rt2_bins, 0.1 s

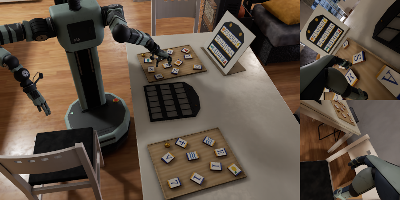R 427 -303 131, 0 0 -100, 94 34 0, 66, tips 13 0 105, 20 79 105, 5 79 105, -8 34 56. L 264 447 64, 0 1 -100, -14 -99 -1, 72, tips 13 3 104, 19 -79 107, 5 -83 105, -9 -34 56. Base. Camera 1476 -164 1170, -63 27 -73, 39 92 0

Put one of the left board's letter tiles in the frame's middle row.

0 128 128 128 128 128 128 44 128 128 128 128 128 128 128 128 128 128 128 128 127 127 129 128 128 133 24 128 128 128 128 128 128 128 128 128 128 128 128 128 128 128
